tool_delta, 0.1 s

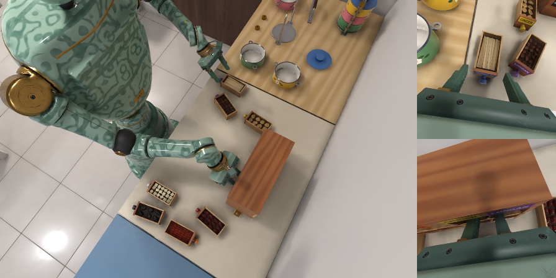R 89 960 199, 58 75 -33, -50 1 -87, 28. L 38 1025 714, 56 73 -39, -57 0 -82, 73. Base. Camera 1090, -2 93 36, 100 2 0

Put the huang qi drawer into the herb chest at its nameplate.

R496501493 L498500503 B500500500
